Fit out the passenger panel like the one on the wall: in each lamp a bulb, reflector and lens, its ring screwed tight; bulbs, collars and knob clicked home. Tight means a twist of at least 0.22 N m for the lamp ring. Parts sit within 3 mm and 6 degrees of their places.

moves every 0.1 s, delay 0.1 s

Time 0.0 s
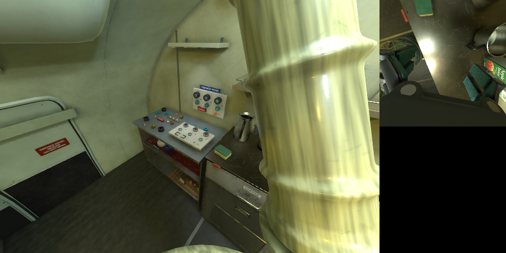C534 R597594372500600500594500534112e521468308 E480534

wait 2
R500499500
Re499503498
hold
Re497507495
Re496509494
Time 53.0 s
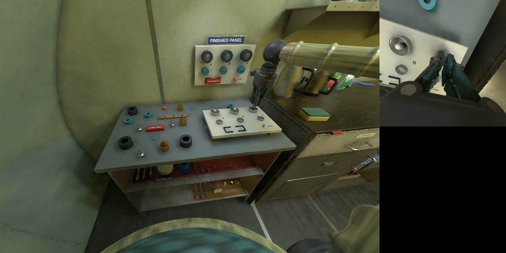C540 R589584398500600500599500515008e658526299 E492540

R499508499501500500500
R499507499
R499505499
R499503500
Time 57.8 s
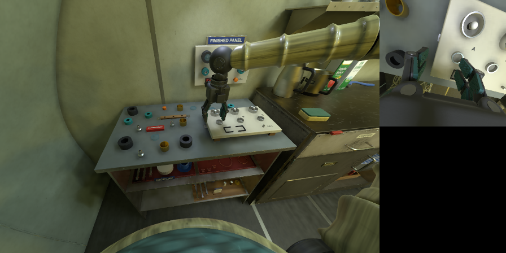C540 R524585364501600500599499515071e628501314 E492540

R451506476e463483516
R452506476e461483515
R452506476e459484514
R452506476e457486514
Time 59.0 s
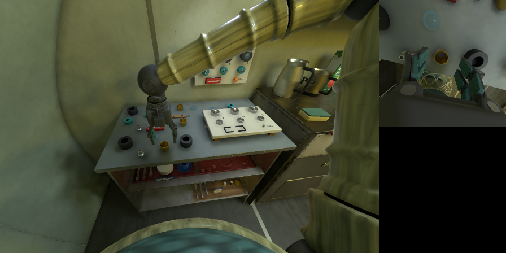C540 R474592338500600500599500515071e584486326 E492540

hold
hold
hold
R500500500
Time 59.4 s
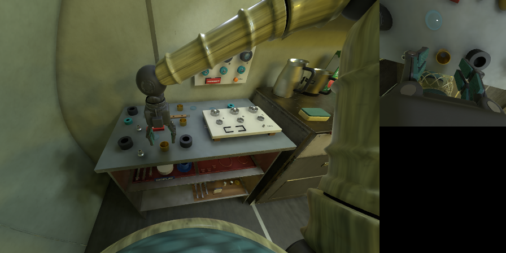C540 R474592338500600500599500515071e583486326 E492540

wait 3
R500504500500500500484
R500509501
R500515501
R500517501e495506507
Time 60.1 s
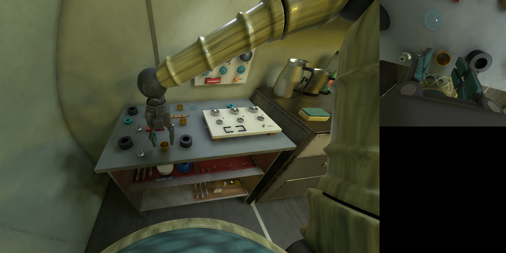C540 R474596338500600500599500515055e582486328 E492540

R500514500e496506506
R500510500e497503504
R500505500e498501502
Re499501501
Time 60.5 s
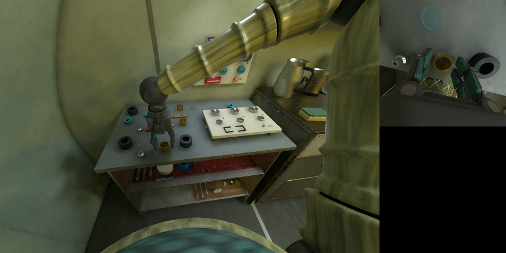C540 R474600338500600500599500515055e581488330 E492540

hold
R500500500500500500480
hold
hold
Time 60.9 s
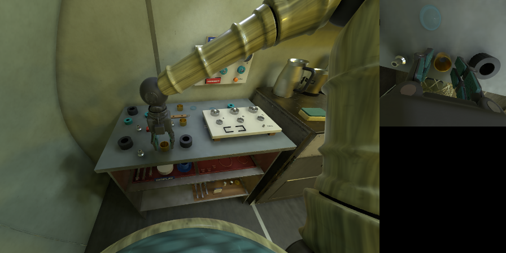C540 R474600338500600500599500515037e581488330 E492540

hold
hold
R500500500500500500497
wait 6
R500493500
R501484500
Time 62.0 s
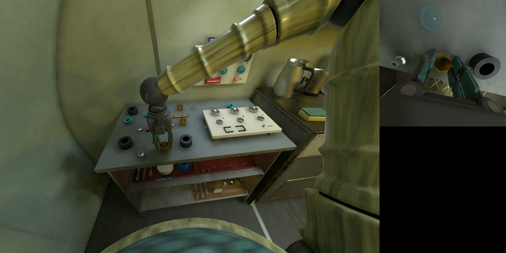C540 R474599338500600500599500515037e581488329 E492540

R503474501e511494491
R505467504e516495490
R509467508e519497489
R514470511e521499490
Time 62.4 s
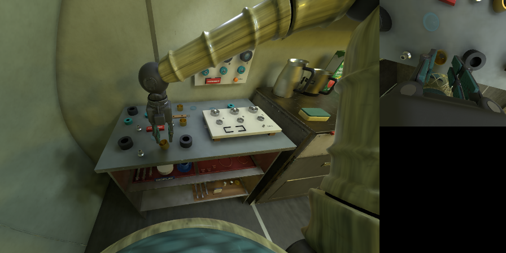C540 R476587340500600500599500515034e588485325 E492540

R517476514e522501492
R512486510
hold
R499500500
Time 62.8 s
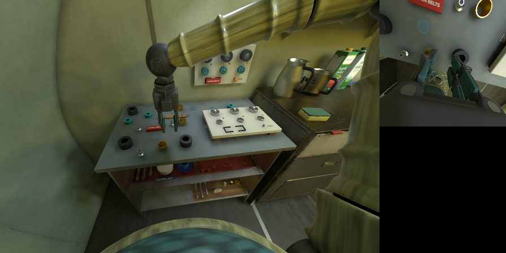C540 R481580344499600500599501515034e594486322 E492540

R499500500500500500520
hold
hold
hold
